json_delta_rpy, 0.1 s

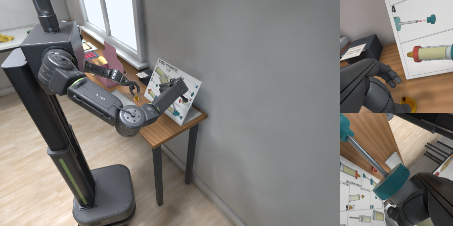R 529 -40 1129, 46 82 -34, -84 28 -47, 0, tips 13 31 101, 17 47 103, 4 35 98, -10 41 100, -24 54 91. L 372 295 914, 24 -25 -94, -71 -71 1, 39, tips 13 -14 105, 20 -65 105, 5 -65 105, -8 -34 56, -17 -33 50. Base. Camera 283 -918 1725, 21 74 -64, 96 -27 0

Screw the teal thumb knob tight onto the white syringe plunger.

{"left": {"position": {"x": -0.1, "y": -0.6, "z": -2.9}, "grip": 0.47}}
